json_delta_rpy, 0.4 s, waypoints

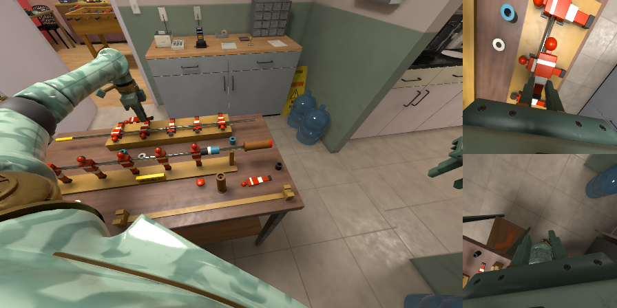R 507 -345 212, 18 -5 -98, -28 -96 0, 35. L 454 605 116, 1 1 -100, 76 65 1, 22. Base. Head 25 50. Camera 124 33 523, 58 27 -77, 43 -91 0

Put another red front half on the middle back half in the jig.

{"left": {"position": {"x": 12.8, "y": -8.7, "z": 1.8}, "rotation": {"roll": 0.5, "pitch": 0.2, "yaw": 17.4}, "grip": 0.12}, "base": {"forward": 0.0, "left": -0.1, "turn_left": 0.0}, "head": {"pan": -0.1, "tilt": 0.0}}
